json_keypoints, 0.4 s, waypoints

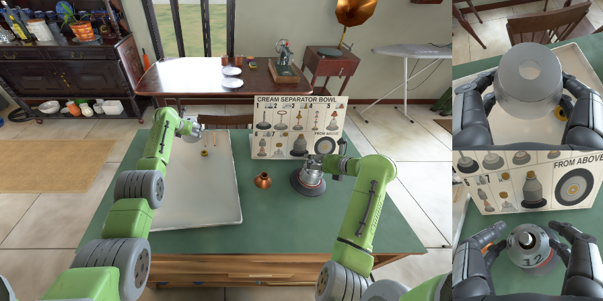R 594 -360 132, 70 15 -70, 4 -98 -17, 70, tips 19 -43 147, 18 42 147, -18 45 146, -18 -45 147. L 829 174 93, 62 -18 -77, -29 -96 0, 91, tips 19 55 147, 18 -52 147, -18 -52 147, -18 53 147. Base. Camera 116 -1 691, 70 0 -72, 0 -100 0
{"right": {"points": [509.6, -377.9, 215.1, 592.1, -316.0, 139.2, 595.6, -404.2, 123.9], "thumb": [18.6, -43.2, 146.9], "index": [18.4, 42.4, 146.6], "middle": [-18.4, 44.5, 146.5], "ring": [-18.4, -44.9, 146.6]}, "left": {"points": [754.9, 195.7, 185.0, 813.0, 120.8, 93.0, 844.6, 226.7, 93.2], "thumb": [18.5, 54.9, 147.3], "index": [18.4, -51.6, 147.0], "middle": [-18.4, -51.7, 147.0], "ring": [-18.4, 53.1, 146.6]}, "base": [0.0, 0.0, 0.000]}

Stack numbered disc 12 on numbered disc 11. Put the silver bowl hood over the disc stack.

{"right": {"points": [512.0, -378.9, 210.2, 593.8, -316.3, 134.1, 597.1, -404.4, 118.0], "thumb": [18.6, -43.9, 146.9], "index": [18.4, 42.7, 146.6], "middle": [-18.4, 24.6, 144.5], "ring": [-18.4, -23.9, 144.6]}, "left": {"points": [754.4, 196.0, 186.1, 814.8, 128.4, 94.2, 842.0, 219.5, 94.3], "thumb": [18.5, 44.5, 148.2], "index": [18.4, -29.6, 146.0], "middle": [-18.4, -31.6, 146.8], "ring": [-18.4, 30.0, 146.5]}}
